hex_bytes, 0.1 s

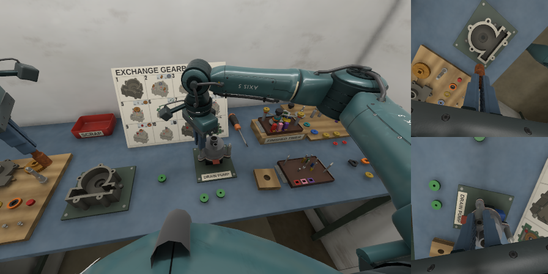R -17 363 341, 0 100 -1, -56 1 83, 13. L -378 252 228, 0 100 1, 55 1 -84, 5. Base. Head -9 45. Camera 1353, 0 70 71, 100 0 0

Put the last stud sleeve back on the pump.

8037FB812800800800FF0800800800800800800FFF800800800800800
